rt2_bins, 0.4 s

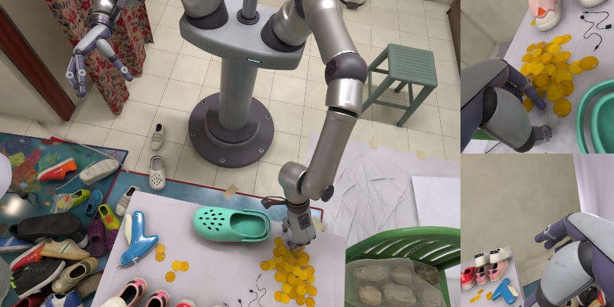R 531 -246 955, 57 60 -56, 81 -54 24, 106, tips 16 -12 136, 28 115 137, 5 116 138, -18 116 134. L 688 366 666, 1 -4 -100, -72 -69 2, 7, tips 17 -30 137, 24 -71 138, 5 -37 98, -11 -30 88. Camera 904 178 1571, -42 -8 -90, -31 95 7

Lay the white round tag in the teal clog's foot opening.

0 128 128 128 128 128 128 0 128 128 128 128 128 128 128 128 128 128 128 128 128 128 127 128 128 128 248 128 124 128 128 132 127 128 128 128 128 128 128
